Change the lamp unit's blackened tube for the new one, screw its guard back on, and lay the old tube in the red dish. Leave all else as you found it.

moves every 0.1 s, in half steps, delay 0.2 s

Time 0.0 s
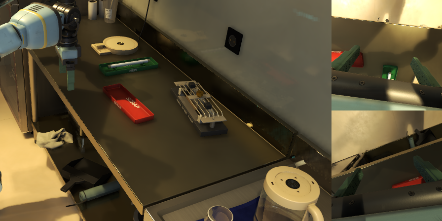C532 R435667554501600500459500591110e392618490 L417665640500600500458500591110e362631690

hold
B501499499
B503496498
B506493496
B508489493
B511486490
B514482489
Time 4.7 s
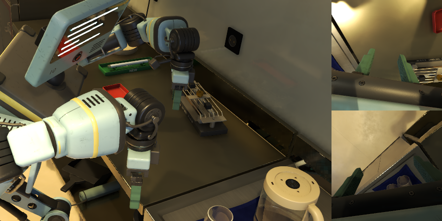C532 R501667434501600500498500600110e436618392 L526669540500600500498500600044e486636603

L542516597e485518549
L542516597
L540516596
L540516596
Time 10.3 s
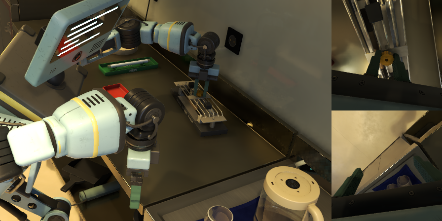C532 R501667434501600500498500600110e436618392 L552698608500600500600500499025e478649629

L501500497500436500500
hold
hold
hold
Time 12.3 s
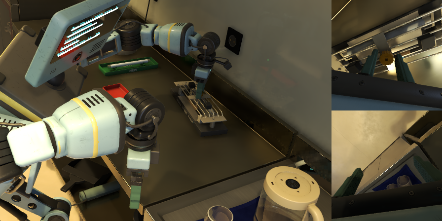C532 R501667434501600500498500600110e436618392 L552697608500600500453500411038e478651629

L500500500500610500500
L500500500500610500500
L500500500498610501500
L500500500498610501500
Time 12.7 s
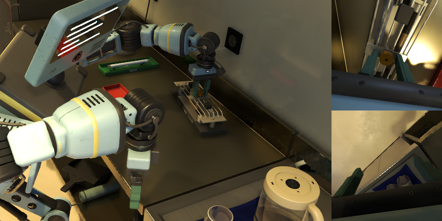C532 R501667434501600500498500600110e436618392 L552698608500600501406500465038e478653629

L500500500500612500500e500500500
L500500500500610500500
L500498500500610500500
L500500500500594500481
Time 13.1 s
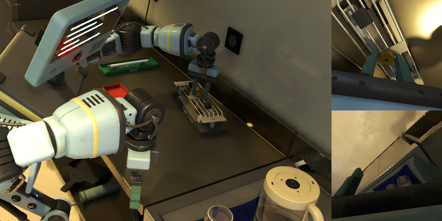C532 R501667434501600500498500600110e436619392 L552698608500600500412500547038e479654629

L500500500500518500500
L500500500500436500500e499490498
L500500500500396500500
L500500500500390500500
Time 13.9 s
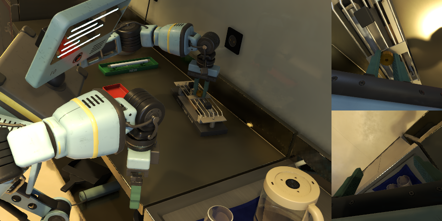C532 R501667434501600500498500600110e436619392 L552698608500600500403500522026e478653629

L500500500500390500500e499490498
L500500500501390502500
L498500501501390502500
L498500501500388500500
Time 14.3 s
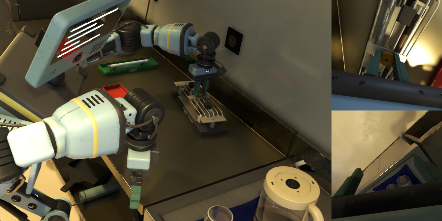C532 R501667434501600500498500600110e436618392 L552698608500600500425500434026e478652629

L498500501500390500500
L498500501500390500500
L497500499500390500500e499488498
L499500498500390500500
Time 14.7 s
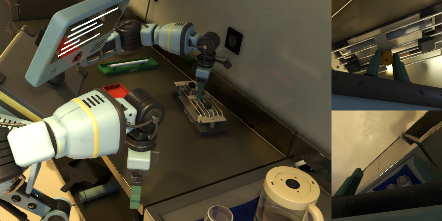C532 R501667434501600500498500600110e436619392 L552698608500600500489500401026e478652629

L499500498500390500500
L499500498500388500500
L499500498500390500500
L499500498500390500500
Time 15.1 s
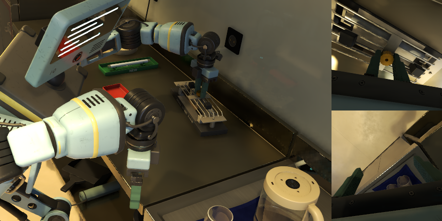C532 R501667434501600500498500600110e436619392 L552697608500600500566500425026e478650628

L499500498500390500500e499490498
L499500498500390500500
L499500498500390500500
L499500498500398500500
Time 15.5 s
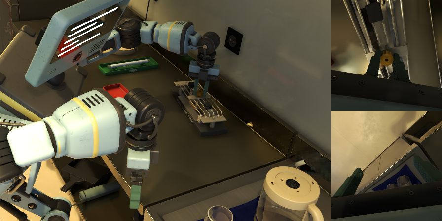C532 R501667434501600500498500600110e436618392 L552697608500600500600500500026e478649628

L499500498500436500500
hold
hold
L499500498500500500500
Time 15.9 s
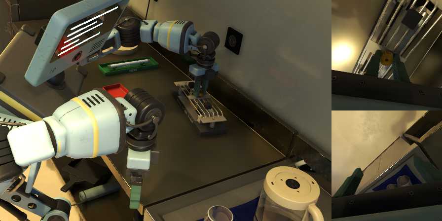C532 R501667434501600500498500600110e436618392 L552697608500600500578500563026e478648628

hold
hold
L499500498500548500512
L499500498500594500500e500502500
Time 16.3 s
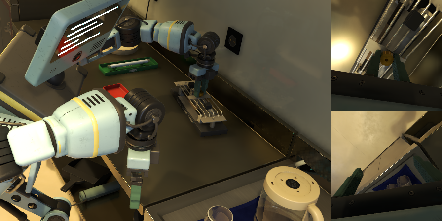C532 R501667434501600500498500600110e436618392 L552697608500600500576500565026e477648628

L499500498500612500500
L501498502500612500500
L501500502500610500500
L500502500500610500500
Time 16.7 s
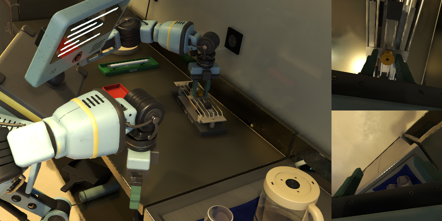C532 R501667434501600500498500600110e436619392 L552697608500600500599500514038e478648628

L500500500500610500500e502500499
L500500500500610500500
L500498500500610500500
L500502500500610500500
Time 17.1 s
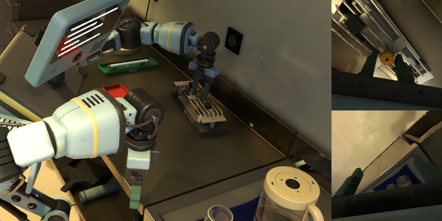C532 R501667434501600500498500600110e436618392 L552698608500600500577500436038e478650628

L502500499500610500500
L500500500500610500500
L500500500500612500500
L501500502500610500500e500500500
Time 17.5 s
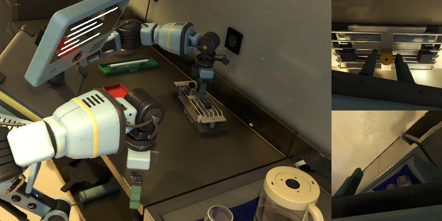C532 R501667434501600500498500600110e436618392 L552697608500600500504500400038e478651629

L500500500500610500500
L500498500500612500500
L500500500500610500500
L500500500498610501500
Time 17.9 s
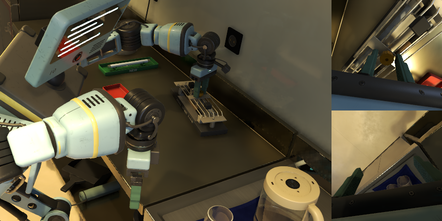C532 R501667434501600500498500600110e436619392 L552697608500600501428500430038e478652629

L500500500500610500500
L500502500500610500500e500498500
L500500500500610500500
L500498500500610500500
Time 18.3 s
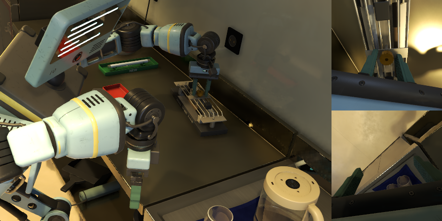C532 R501667434501600500498500600110e436618392 L552697608501600500401500517038e478653629

L500502500500610500500
L500500500500596500481
L500500500500518500500
L500500500500434500500
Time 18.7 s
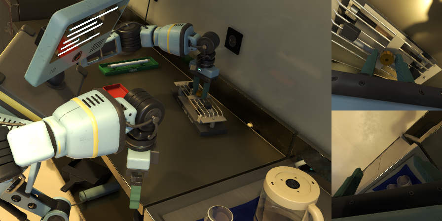C532 R501667434501600500498500600110e436618392 L552697608501600500445500584035e479655630

L500500500500396500500e499490498
L500500500500390500500
L500500500500390500500
L500500500500390500504
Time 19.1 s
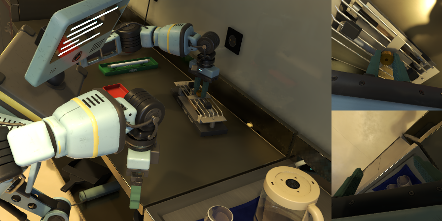C532 R501667434501600500498500600110e436619392 L552697608501600500414500551026e478653629

L500500500500390500500
L500500500500388500500
L500500500500388500500e497492499
L498500501500390500500
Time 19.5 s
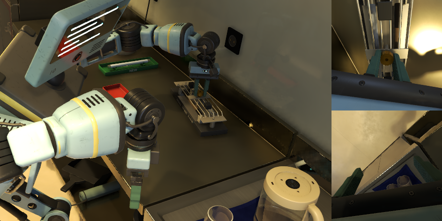C532 R501667434501600500498500600110e436619392 L552697608500600500402500481026e478653629

L498500501500390500500
L498500501500390500500
L500500500500390500500
L500500500500390500500e498488496
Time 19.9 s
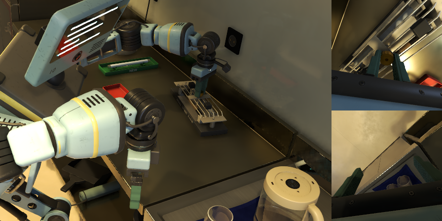C532 R501667434501600500498500600110e436618392 L552697608500600500459500409026e478652629

L497500499500388500500
L497500499500390500500
L497500499500390500500
L499500498500390500500
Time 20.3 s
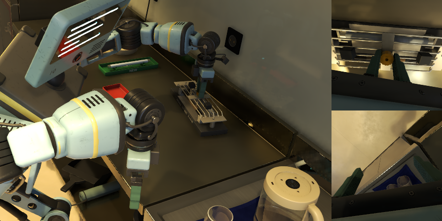C532 R501667434501600500498500600110e436619392 L552697608500600500540500408026e478650629

L499500498500390500500
L499500498500390500500
L499500498500390500500e497490499
L499500498500390500500
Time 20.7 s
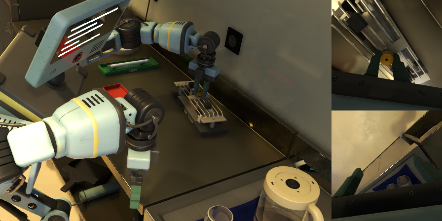C532 R501667434501600500498500600110e436619392 L552697608500600500595500468026e478649628

L499500498500388500500
L499500498500398500500
L500500500500436500500
hold
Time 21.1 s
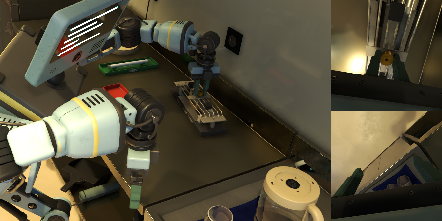C532 R501667434501600500498500600110e436618392 L552697608500600500592500540026e478648628

hold
L500500500500500500500
L499500498500508500512
L499500498500546500500
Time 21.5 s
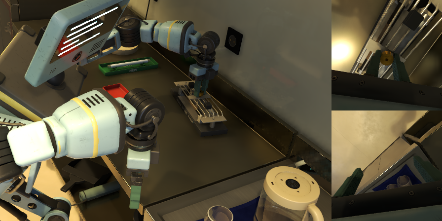C532 R501667434501600500498500600110e436618392 L552697608500600500577500564026e478648628

L500500500500588500500e500502500
L501502502500606500500
L500500500500610500500
L500500500500610500500
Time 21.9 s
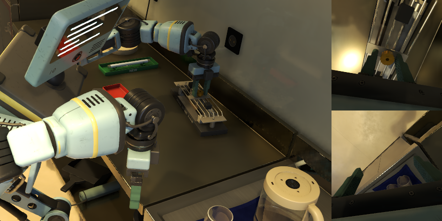C532 R501667434501600500498500600110e436618392 L552697608500600500594500535038e478648628

L500500500500610500500
L500500500500610500500e500500500
L500500500500610500500
L500498500500612500500
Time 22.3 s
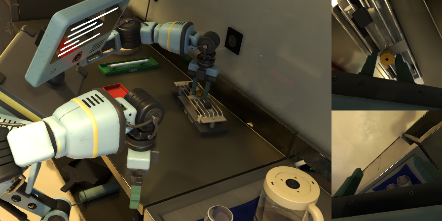C532 R501667434501600500498500600110e436619392 L552697608500600500588500453038e478650628

L500502500500610500500
L500500500500610500500
L500500500500610500500
L500500500500610500500
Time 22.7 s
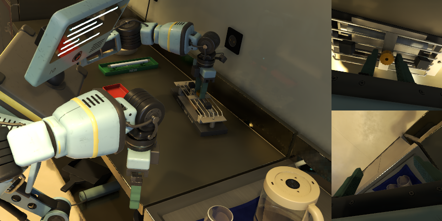C532 R501667434501600500498500600110e436618392 L552697608500600500525500403038e478651629

L500500500500610500500e500498500
L500500500500612500500
L500498500500610500500
L500500500498610501500
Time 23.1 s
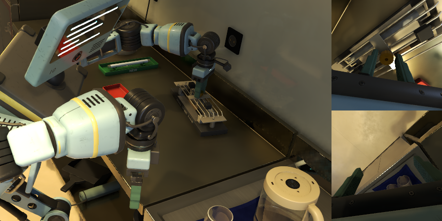C532 R501667434501600500498500600110e436618392 L552697608500600501445500417038e478652629

L500500500498610501500
L501500502500610500500
L500502500500610500500
L500502500500610500500e500500500
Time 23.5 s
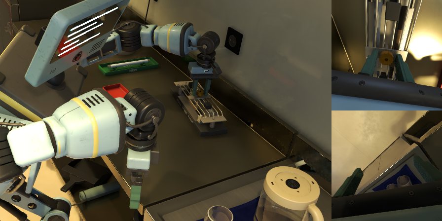C532 R501667434501600500498500600110e436618392 L552697608500600500400500496038e479654629

L500500500500610500500
L500498500500610500500
L500500500500594500481
L500500500500518500500
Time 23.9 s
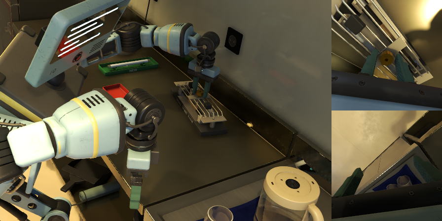C532 R501667434501600500498500600110e436619392 L552697608500600500423500564038e479654629

L500500500500434500500
L500500500500398500500e499488498
L500500500500392500500
L500498500500388500500
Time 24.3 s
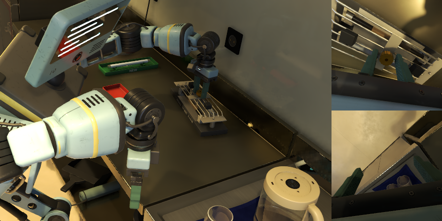C532 R501667434501600500498500600110e436618392 L552697608500600500426500567028e479654629

L500498500500390500500
L500500500500390500500
L500500500500390500500
L500500500500388500500
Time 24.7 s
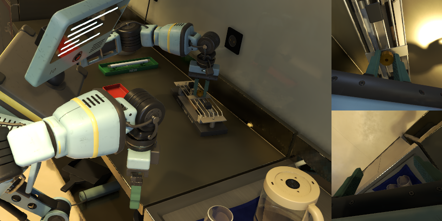C532 R501667434501600500498500600110e436618392 L552697608500600500400500501026e478653629

L498500501501390502500e498488496
L498500501501390502500
L500500500500388500500
L500500500500390500504
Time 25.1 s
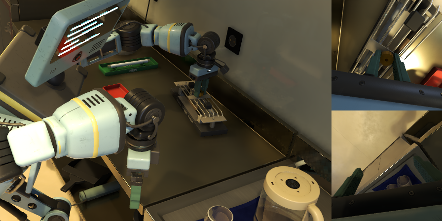C532 R501667434501600500498500600110e436619392 L552697608500600500440500420026e478651629

L500500500500390500500
L500500500502390499500
L500500500502388499500
L500500500500390500500
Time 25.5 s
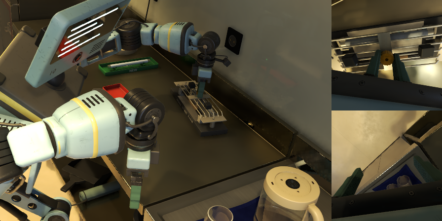C532 R501667434501600500498500600110e436619392 L552697608500600500509500400026e478651629

L500500500500390500500e499490498
L500500500500390500500
L500500500500390500500
L500500500501390502500
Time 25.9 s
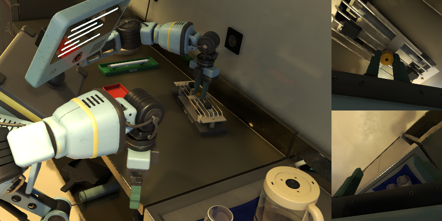C532 R501667434501600500498500600110e436619392 L552697608500600500580500440026e478650629

L500500500501388502500
L500500500500390500500e497484497
L500500500500398500500
L500500500500436500500
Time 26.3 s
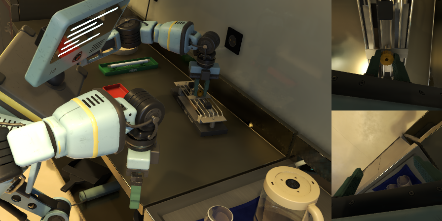C532 R501667434501600500498500600110e436618392 L552697608500600500595500530026e478648628

L500500500500478500500
hold
hold
L500500500500546500512
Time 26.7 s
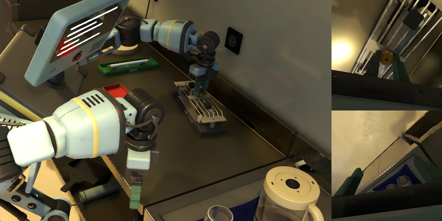C532 R501667434501600500498500600110e436618392 L552697608500600500577500564026e477647628

L500500500500592500500
L500500500500608500500
L498500501500610500500
L500500500500610500500
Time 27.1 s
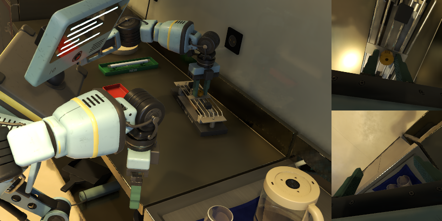C532 R501667434501600500498500600110e436618392 L552697608500600500594500535038e478648628

L500500500500610500500
L500500500500610500500
L500500500500610500500e502502499
L500500500500610500500
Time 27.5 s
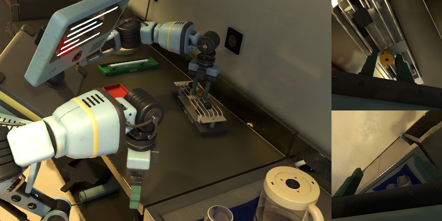C532 R501667434501600500498500600110e436618392 L552697608500600500583500445038e478650629

L499498498500612500500
L500500500500610500500
L500500500500610500500
L500502500500610500500e500498500
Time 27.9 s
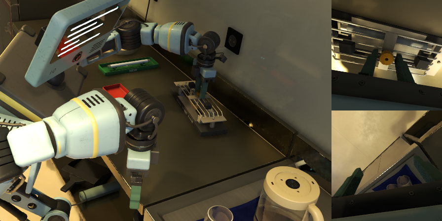C532 R501667434501600500498500600110e436618392 L552697608500600500525500403038e478651629

L500500500500610500500
L502498499500612500500
L500502500500610500500
L500502500500610500500
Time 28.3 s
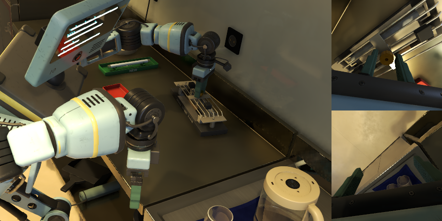C532 R501667434501600500498500600110e436618392 L552697608500600501445500417038e478651629

L500500500498610501500
L500500500498612501500
L500500500500610500500
L500500500500610500500e498500501
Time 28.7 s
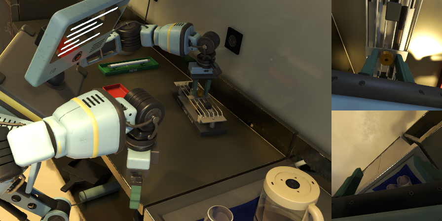C532 R501667434501600500498500600110e436618392 L552697608500600500400500496038e479654629

L500500500500610500500
L500498500500610500500
L500500500500594500481
L500500500500518500500
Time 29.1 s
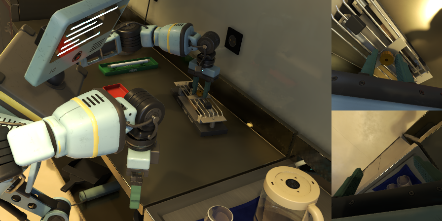C532 R501667434501600500498500600110e436618392 L552697608500600500423500564038e479654629

L500500500500434500500e499490498
L500500500500398500500
L500500500500390500500
L500500500500388500500
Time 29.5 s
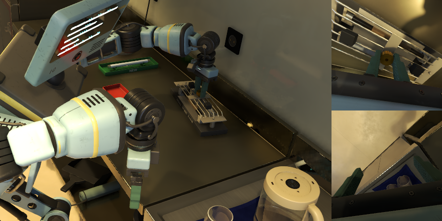C532 R501667434501600500498500600110e436618392 L552697608500600500434500575026e479654629

L500500500500388500504
L500500500500390500500
L500500500500390500500
L500500500500390500500e499492498
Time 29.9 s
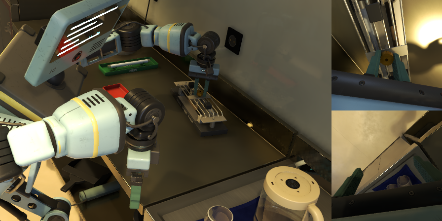C532 R501667434501600500498500600110e436618392 L552697608500600500400500501025e479653629

L500500500500390500500
L500500500500390500500
L500500500500390500500
L499500498500388500500e499490498
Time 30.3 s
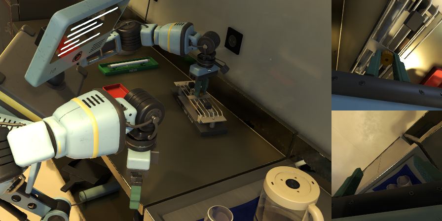C532 R501667434501600500498500600110e436618392 L552697608500600500440500420026e478652629

L499500498500388500500
L499500498500390500500
L497500499500390500500
L499500498500388500500
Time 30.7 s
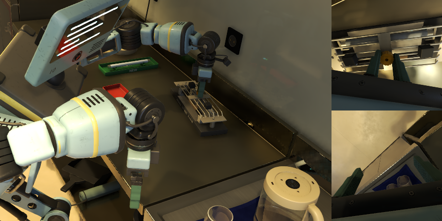C532 R501667434501600500498500600110e436618392 L552697608500600500510500400026e478651629

L499500498501390502500
L499500498500390500500e499492498
L499500498500390500500
L499500498500390500500
